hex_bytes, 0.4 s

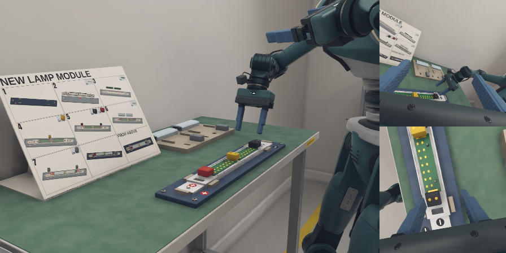R 185 268 1131, -20 93 -30, -84 -1 54, 61. L 205 -28 762, -50 7 87, 79 -38 48, 110. Base. Camera 1197, 0 23 97, 100 0 0

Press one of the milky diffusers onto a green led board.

830C767EF8068517E3726800800800800800800000800800800
